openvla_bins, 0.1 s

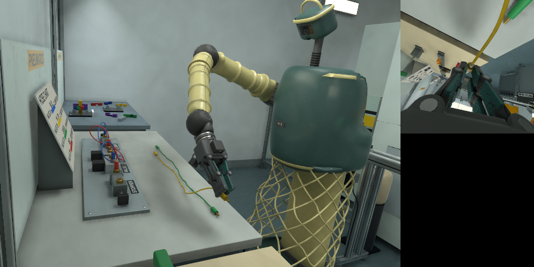R 66 151 768, 30 80 -53, 84 5 54, 14. Camera 448, 10 -97 -24

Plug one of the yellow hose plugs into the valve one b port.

121 117 139 133 118 137 0
